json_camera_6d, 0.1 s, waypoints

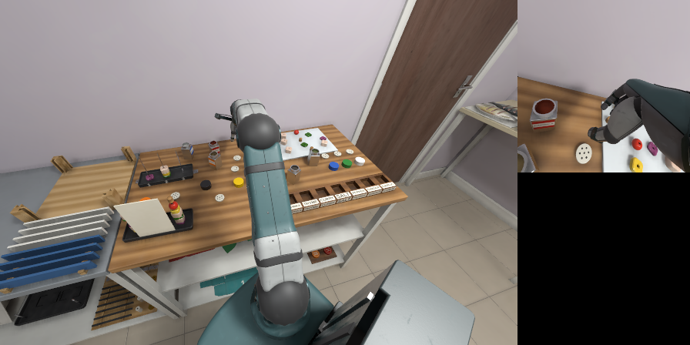R -124 -184 968, -27 67 69, 14 -69 71, 27, tips 15 17 124, 15 76 125, 6 43 74. Base. Head -42 44. Camera 1521, 0 -72 -69
{"arm": {"position": [-0.124, -0.184, 0.968], "rotation": [-0.954, -0.286, -0.089, 0.139, -0.685, 0.715], "gripper": 0.027, "thumb": [0.015, 0.017, 0.124], "index": [0.015, 0.076, 0.125], "middle": [0.006, 0.043, 0.074]}, "base": [0.000, 0.000, 0.000], "head": [-0.731, 0.767]}

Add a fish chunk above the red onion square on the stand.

{"arm": {"position": [-0.024, -0.192, 1.028], "rotation": [-0.921, -0.390, 0.010, 0.289, -0.666, 0.688], "gripper": 0.028, "thumb": [0.015, 0.017, 0.124], "index": [0.015, 0.075, 0.125], "middle": [0.007, 0.043, 0.073]}, "base": [0.000, 0.000, 0.000], "head": [-0.728, 0.767]}
